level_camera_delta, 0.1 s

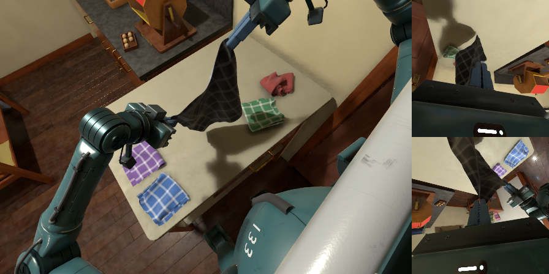R 33 291 372, -62 78 -2, -5 -6 -100, 2. L -134 438 260, 29 80 52, -76 -14 64, 2. Base. Camera 1505, -8 90 43, 100 9 0

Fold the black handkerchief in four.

R508508497503489502498 L497491492494504504498 B500500500
